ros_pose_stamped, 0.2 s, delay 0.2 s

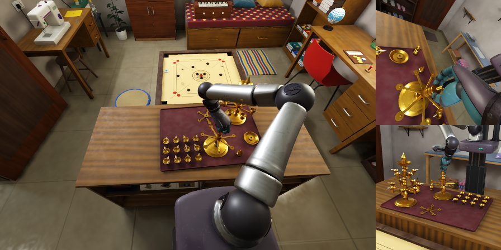R 487 -77 990, 1 0 -100, -74 -67 -1, 20, tips 13 28 124, 24 62 125, 7 64 125, -10 43 56, -22 41 51. Base. Head -6 54. Camera 16 146 1713, 58 -6 -81, -10 -100 0
pose: {position: {x: 0.4873, y: -0.0773, z: 0.9901}, orientation: {x: -0.914, y: 0.405, z: -0.003, w: 0.002}}
gripper: {position: 0.0199}
thumb: {thumb_x: 0.0132, thumb_y: 0.0278, thumb_z: 0.1243}
index: {index_x: 0.0238, index_y: 0.0617, index_z: 0.1250}
middle: {middle_x: 0.0069, middle_y: 0.0638, middle_z: 0.1253}
ring: {ring_x: -0.0099, ring_y: 0.0430, ring_z: 0.0560}
little: {little_x: -0.0216, little_y: 0.0414, little_z: 0.0510}
base: {forward: 0.0000, left: 0.0000, turn_left: 0.000}
head: {pan: -0.099, tilt: 0.951}

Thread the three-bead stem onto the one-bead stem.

pose: {position: {x: 0.4864, y: -0.0771, z: 0.9909}, orientation: {x: -0.605, y: 0.796, z: -0.003, w: 0.000}}
gripper: {position: 0.0049}
thumb: {thumb_x: 0.0169, thumb_y: 0.0512, thumb_z: 0.1169}
index: {index_x: 0.0224, index_y: 0.0527, index_z: 0.1214}
middle: {middle_x: 0.0058, middle_y: 0.0532, middle_z: 0.1212}
ring: {ring_x: -0.0101, ring_y: 0.0433, ring_z: 0.0558}
little: {little_x: -0.0212, little_y: 0.0414, little_z: 0.0510}
base: {forward: 0.0001, left: 0.0001, turn_left: 0.000}
head: {pan: -0.099, tilt: 0.950}
